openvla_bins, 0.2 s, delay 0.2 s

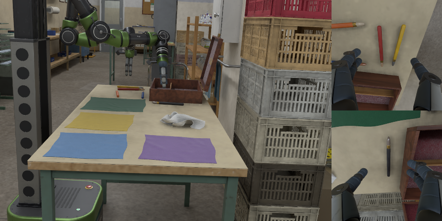R -9 -141 1871, 5 97 23, -2 -23 97, 89, tips 0 -53 146, 12 53 147, -12 53 147. L -225 -241 2224, -5 97 24, -2 -24 97, 112, tips 0 65 147, 12 -65 148, -12 -65 148. Base. Camera 1286, 5 -97 -25

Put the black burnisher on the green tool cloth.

131 134 130 128 130 132 147 128 130 128 128 126 128 128 126 128 128 134 130 128 128 128 213 128 127 128 128 129 128 128 129 128 128 128 128
